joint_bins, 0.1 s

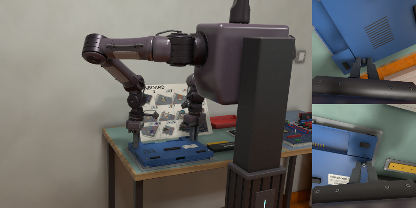R joints 74 17 -104 98 -73 -18 154, 374 -21 46, 0 0 -100, 28 -96 0, 14. L joints 91 59 -126 112 -56 -12 -163, 377 275 45, 0 0 -100, -84 54 0, 14. Torso joints 800. Base. Camera -906 702 570, 90 -36 -24, -37 -93 2

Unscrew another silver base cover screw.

128 128 128 128 128 127 129 0 128 128 128 128 128 128 126 0 128 128 128 128
